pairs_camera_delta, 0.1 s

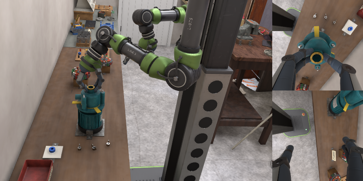R 16 -124 1331, -35 87 34, -93 -27 -26, 126, tips 0 -75 146, 12 74 147, -12 74 147. L -195 -9 1151, -9 86 50, -88 17 -44, 22, tips 0 20 144, 12 -18 146, -12 -20 146. Base. Camera 1607, 9 -86 -51

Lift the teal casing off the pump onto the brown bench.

R: position x=+0 y=+0 z=+0 index index_x=+0 index_y=+0 index_z=+0 middle middle_x=+0 middle_y=+0 middle_z=+0 | L: position x=+0 y=-2 z=-1 rotation rx=+0.0 ry=-0.1 rz=+0.0 grip=-15 thumb thumb_x=+0 thumb_y=-28 thumb_z=-14 index index_x=+0 index_y=+22 index_z=-9 middle middle_x=+0 middle_y=+24 middle_z=-10 | base forward=+0 left=+0 turn_left=+0.0
